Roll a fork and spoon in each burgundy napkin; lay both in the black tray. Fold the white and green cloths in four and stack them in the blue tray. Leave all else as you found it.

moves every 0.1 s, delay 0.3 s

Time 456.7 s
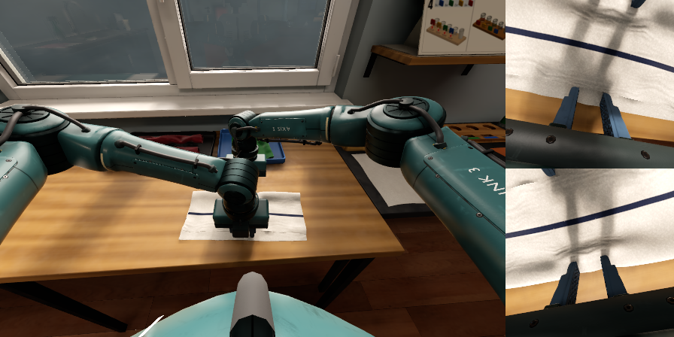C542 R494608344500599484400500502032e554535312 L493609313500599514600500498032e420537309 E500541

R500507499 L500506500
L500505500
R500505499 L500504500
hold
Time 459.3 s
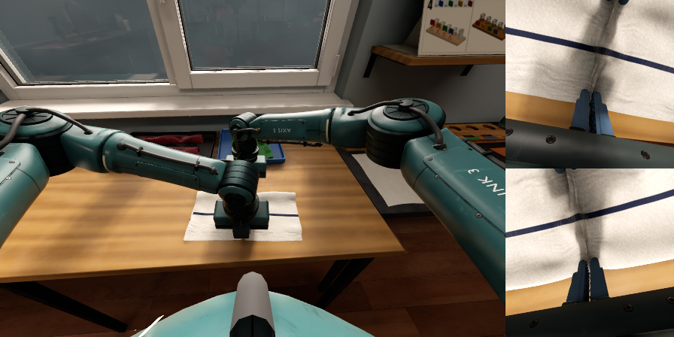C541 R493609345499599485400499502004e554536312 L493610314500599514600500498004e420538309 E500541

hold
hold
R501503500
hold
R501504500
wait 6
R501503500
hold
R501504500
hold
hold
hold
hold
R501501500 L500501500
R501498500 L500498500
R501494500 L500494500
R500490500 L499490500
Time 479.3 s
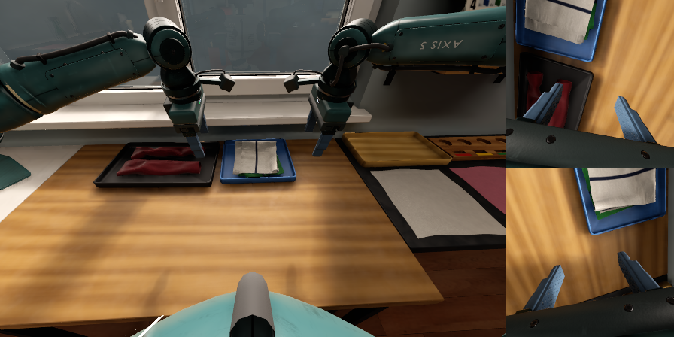C542 R538564348495598518497481598087e598503288 L465565347504598519503519402085e398528298 E500541

R515496469 L481496470498500501500
R515495469498501499500 L481495471498501502500
R515495470498501498500e516499479 L483495472498501502500
R514496472e514499480 L484496474498501501500
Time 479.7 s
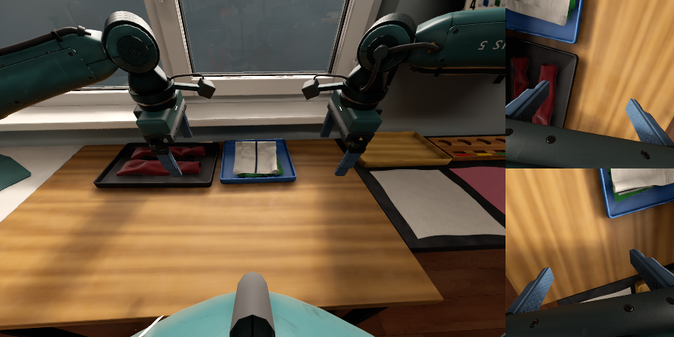C542 R545563334497599516499483599110e608503279 L457563333502599517502517401110e389527290 E500541

R511497479499501499500 L487497480
R508498486 L492498486499500501500
R504500493 L496500493
hold
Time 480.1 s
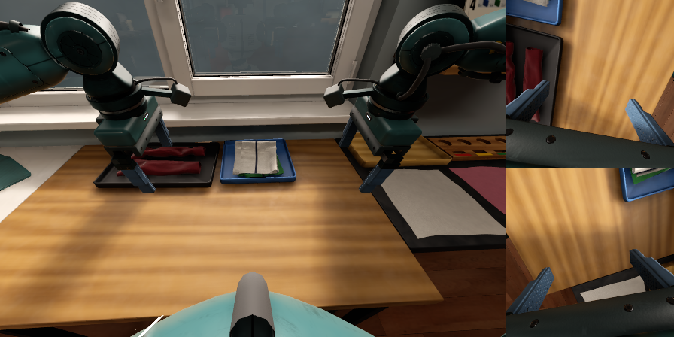C542 R551561321499599515499485599110e615503271 L449561321501599515500515401110e382527283 E500541

hold
hold
hold
hold
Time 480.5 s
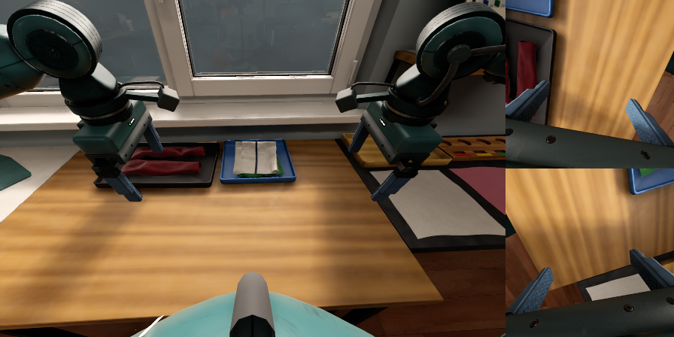C542 R553561319500599514500486599110e616504269 L448561319500599514500514401110e381527282 E500541

hold
hold
hold
hold
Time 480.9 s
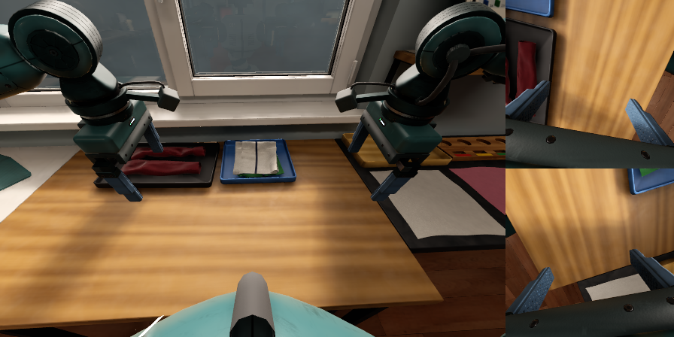C542 R553561319500599514500486599110e616504269 L448561319500599514500514401110e381527282 E500541

hold
hold
hold
hold
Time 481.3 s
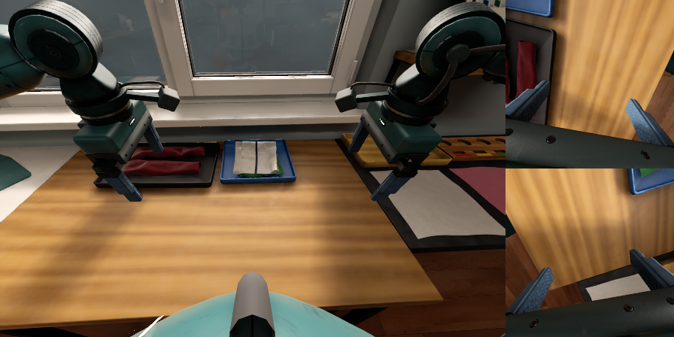C542 R553561319500599514500486599110e616504269 L448561319500599514500514401110e381527282 E500541

done
